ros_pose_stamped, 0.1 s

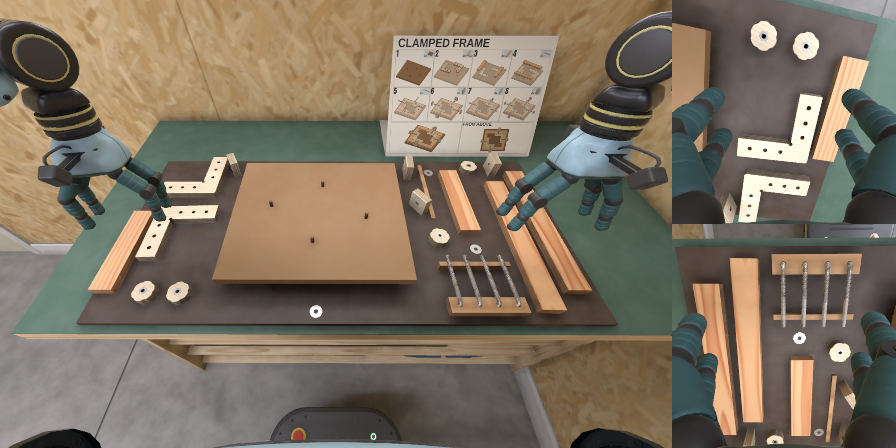R 404 -337 195, -21 0 -98, 0 100 0, 112, tips 19 -66 131, 19 66 131, -19 66 131, -19 -66 131. L 425 342 182, -19 0 -98, -18 98 3, 88, tips 19 51 131, 19 -52 131, -19 -52 131, -19 52 131. Base. Head 0 52. Camera 128 0 528, 61 0 -79, 0 -100 0
right_pose: {position: {x: 0.4039, y: -0.3369, z: 0.1954}, orientation: {x: 0.000, y: -0.994, z: 0.000, w: 0.106}}
right_gripper: {position: 0.1117}
right_thumb: {thumb_x: 0.0186, thumb_y: -0.0660, thumb_z: 0.1311}
right_index: {index_x: 0.0186, index_y: 0.0659, index_z: 0.1311}
right_middle: {middle_x: -0.0186, middle_y: 0.0659, middle_z: 0.1311}
right_ring: {ring_x: -0.0186, ring_y: -0.0659, ring_z: 0.1311}
left_pose: {position: {x: 0.4254, y: 0.3421, z: 0.1823}, orientation: {x: 0.091, y: -0.991, z: -0.009, w: 0.096}}
left_gripper: {position: 0.0876}
left_thumb: {thumb_x: 0.0186, thumb_y: 0.0513, thumb_z: 0.1314}
left_index: {index_x: 0.0186, index_y: -0.0525, index_z: 0.1314}
left_middle: {middle_x: -0.0186, middle_y: -0.0525, middle_z: 0.1314}
left_ring: {ring_x: -0.0186, ring_y: 0.0524, ring_z: 0.1314}
base: {forward: 0.0000, left: 0.0000, turn_left: 0.000}
head: {pan: -0.001, tilt: 0.907}

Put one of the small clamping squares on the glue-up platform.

right_pose: {position: {x: 0.4039, y: -0.3369, z: 0.1953}, orientation: {x: 0.000, y: -0.994, z: 0.000, w: 0.106}}
right_thumb: {thumb_x: 0.0186, thumb_y: -0.0658, thumb_z: 0.1312}
right_index: {index_x: 0.0186, index_y: 0.0657, index_z: 0.1312}
right_middle: {middle_x: -0.0186, middle_y: 0.0657, middle_z: 0.1312}
right_ring: {ring_x: -0.0186, ring_y: -0.0657, ring_z: 0.1312}
left_pose: {position: {x: 0.4520, y: 0.3481, z: 0.1636}, orientation: {x: 0.213, y: -0.974, z: -0.017, w: 0.077}}
left_gripper: {position: 0.0677}
left_thumb: {thumb_x: 0.0186, thumb_y: 0.0403, thumb_z: 0.1314}
left_index: {index_x: 0.0186, index_y: -0.0415, index_z: 0.1314}
left_middle: {middle_x: -0.0186, middle_y: -0.0415, middle_z: 0.1314}
left_ring: {ring_x: -0.0186, ring_y: 0.0414, ring_z: 0.1314}
base: {forward: 0.0000, left: -0.0001, turn_left: 0.000}
head: {pan: 0.001, tilt: 0.908}
